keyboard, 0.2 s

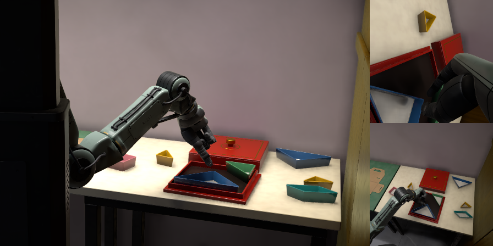R 85 529 1583, 53 83 -16, 0 19 98, 5, tips 20 39 149, 21 73 150, 8 52 89, -13 49 80. Base. Camera 609, 1 26 97, 100 -4 0

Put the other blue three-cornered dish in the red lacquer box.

> d7 r1 w4 e8 j3
